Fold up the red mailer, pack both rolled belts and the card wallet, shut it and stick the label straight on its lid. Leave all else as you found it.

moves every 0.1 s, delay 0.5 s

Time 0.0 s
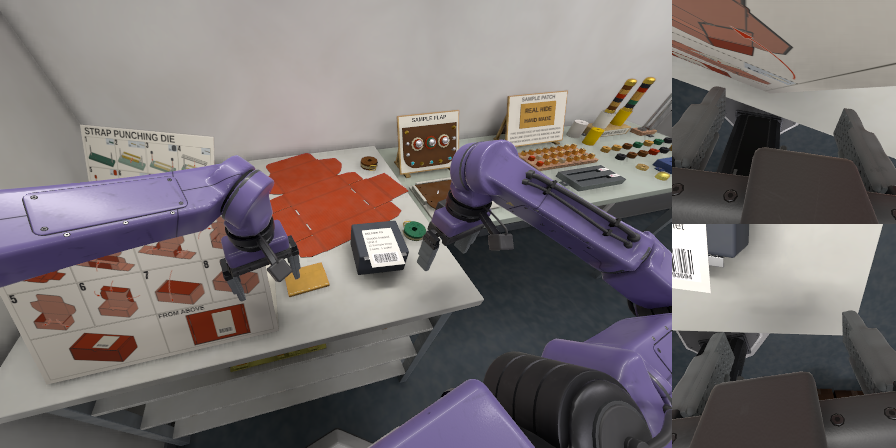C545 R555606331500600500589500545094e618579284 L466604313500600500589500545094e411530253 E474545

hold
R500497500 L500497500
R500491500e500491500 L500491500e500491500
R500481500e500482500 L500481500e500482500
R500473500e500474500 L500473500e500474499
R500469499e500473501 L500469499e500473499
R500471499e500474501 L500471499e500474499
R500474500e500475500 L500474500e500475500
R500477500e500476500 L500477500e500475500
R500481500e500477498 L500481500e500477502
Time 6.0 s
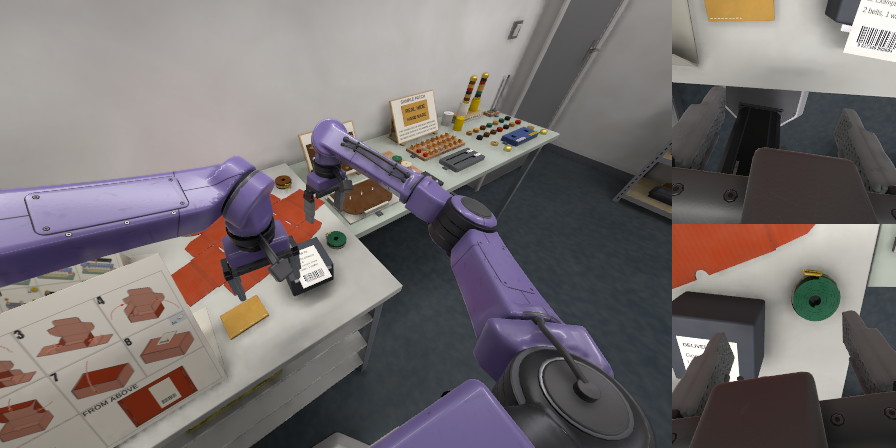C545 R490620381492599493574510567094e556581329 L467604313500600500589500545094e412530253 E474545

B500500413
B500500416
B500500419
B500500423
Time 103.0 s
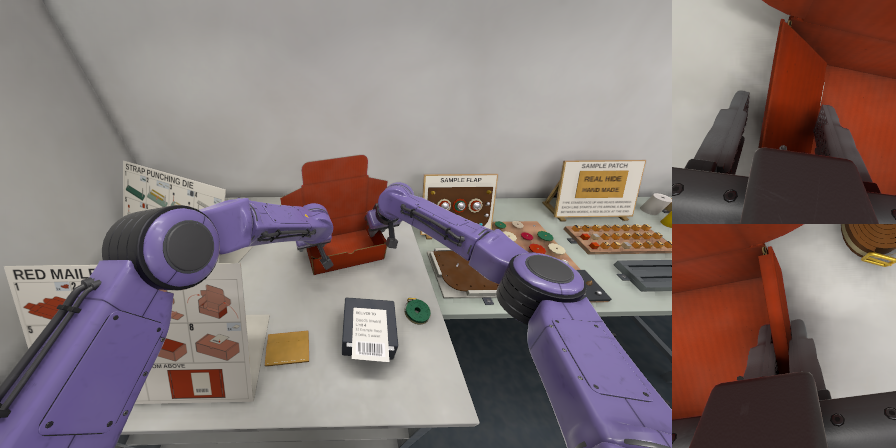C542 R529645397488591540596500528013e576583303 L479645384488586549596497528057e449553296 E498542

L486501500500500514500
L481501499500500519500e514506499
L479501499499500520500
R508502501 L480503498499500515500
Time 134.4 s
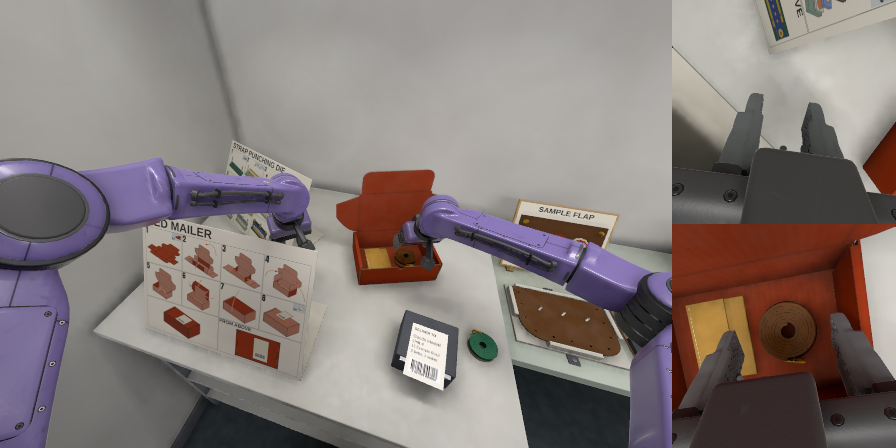C542 R554632373496589546599499510076e610573284 L468626364490596525593500538035e430536289 E498542

R530500437489487496500
R531501437489487496500
R531502437489487497500
R531506437489487497500
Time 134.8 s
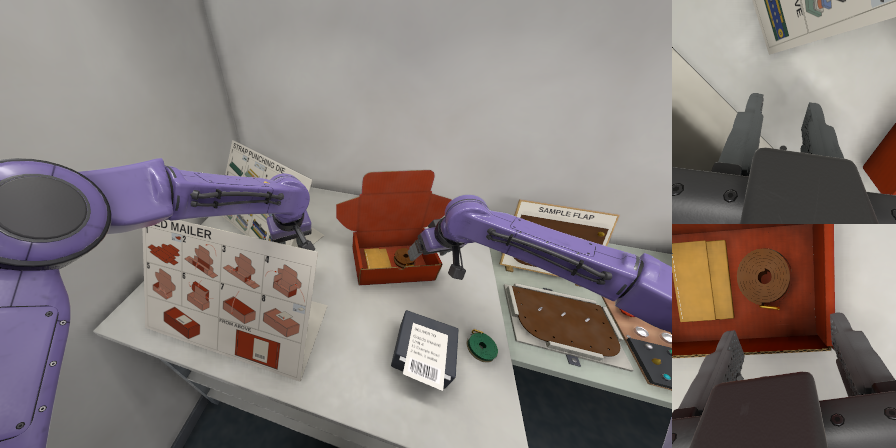C542 R563629353494593535597497524076e621571270 L468626364490596524593500538035e429536289 E498542

R530511438489488496500
R529515439489488496500
R528517442489488496500
R522514454491490497500e502504460
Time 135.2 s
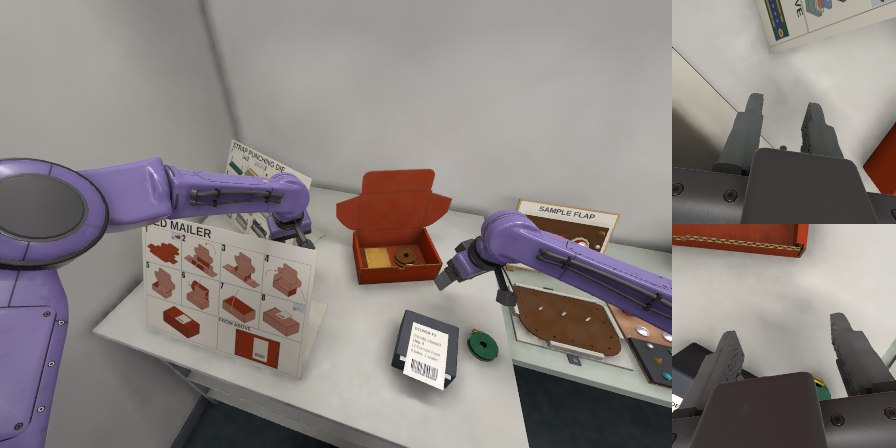C542 R574629331494597522592497540076e629572252 L468626364490596524593500538035e429536289 E498542

R513509473
hold
hold
hold
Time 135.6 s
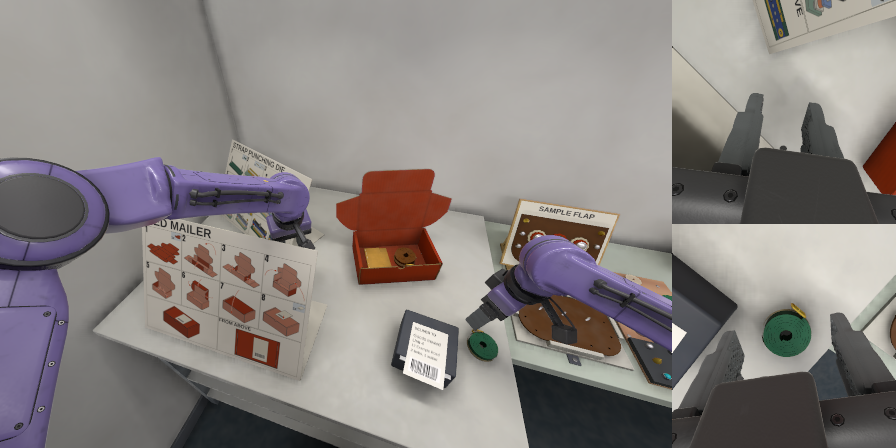C542 R585633310495599510584499554076e632576233 L468626364490596524593500538035e429536289 E498542

hold
R496514507500500500519
R492528515
R490539518
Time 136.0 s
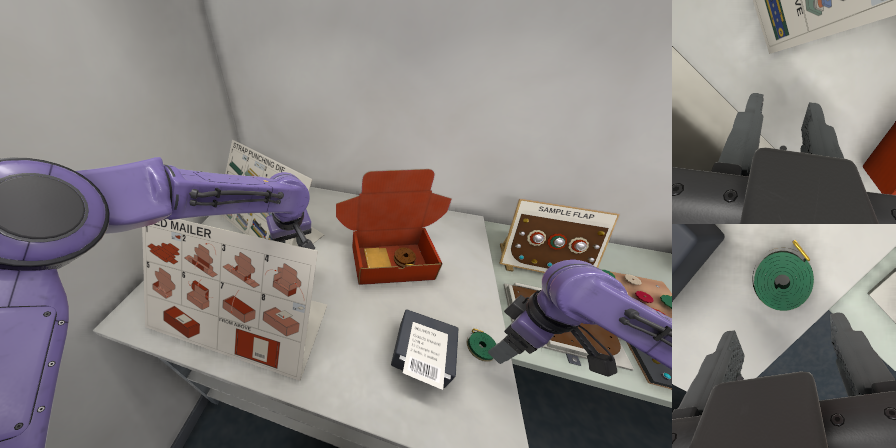C542 R588635303497600505581500558076e632576228 L468626364490596525593500538035e429536289 E498542

R492540515
R495535509
R498527503
R500516500
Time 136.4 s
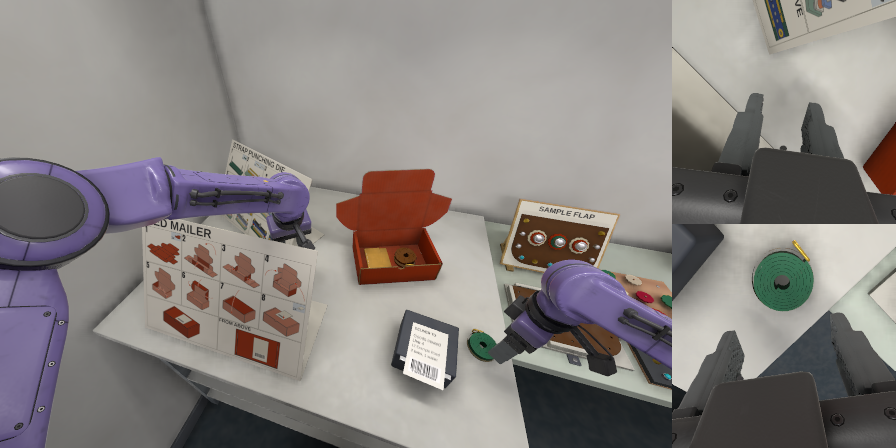C542 R587640305497600505582500558094e632576232 L468625364489596525593500538035e429536289 E498542

hold
hold
hold
R500500500500500500460
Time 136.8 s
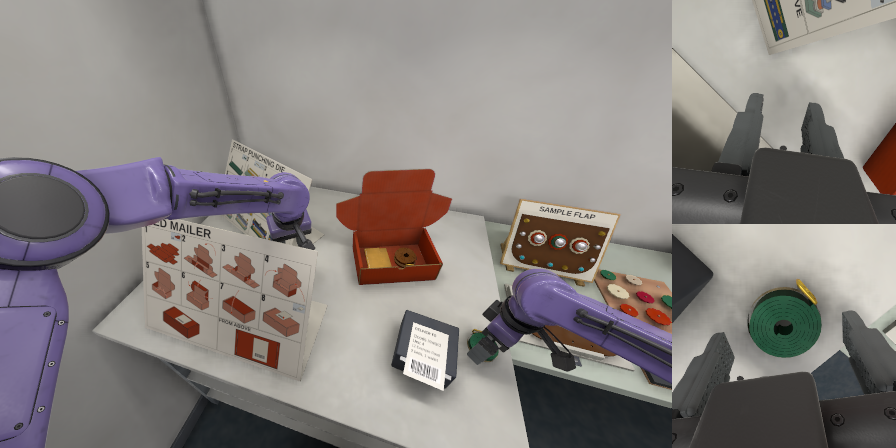C542 R585651309497600504582500558094e632576239 L468626363489596524593500538035e429536289 E498542

R500500500500500500460
R500500500500500500468
hold
hold
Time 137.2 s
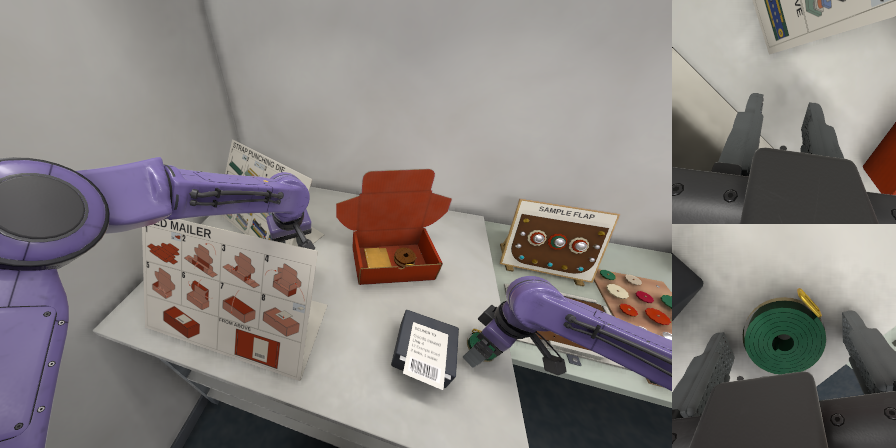C542 R585654309497600505581500558094e632577239 L468626364490596525593500538035e429536289 E498542

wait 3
R500497500
R499482500
R499464500
R499447500
R499442501
R494450508500502500500
